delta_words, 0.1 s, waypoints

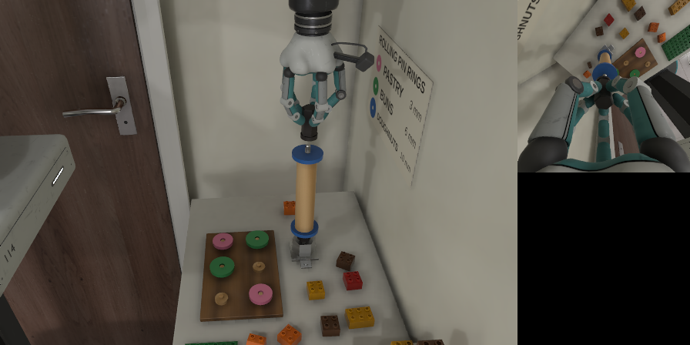R 83 359 704, 1 100 1, -100 1 6, 22, tips 0 -19 146, 19 -7 146, 12 16 147, -11 15 146, -17 -6 146. Base. Camera 1444, -2 57 82, 100 3 0

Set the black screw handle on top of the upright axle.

R down 7 near 1 tipaway 0 close 15t500508496i488505493m495488493r505492495l511503494 B501500500
